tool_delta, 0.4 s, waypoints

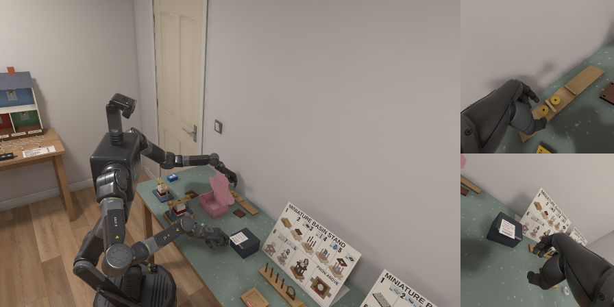R 29 1016 974, 35 94 -2, 90 -33 27, 40, tips 15 20 124, 24 74 125, 6 74 125, -10 40 66, -21 39 60. L 95 1102 1591, 12 94 -32, -93 -1 -38, 22, tips 15 -21 124, 15 -73 126, 6 -43 74, -10 -40 67, -21 -39 60. Base. Camera 1167, 4 47 88, 100 -8 0

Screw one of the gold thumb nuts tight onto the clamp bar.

R500500500500500500499t500500500i500500500m500500500r500500500l500500500 L491490539501500499499t500500500i500500500m500500499r500500500l500500500 B500500500
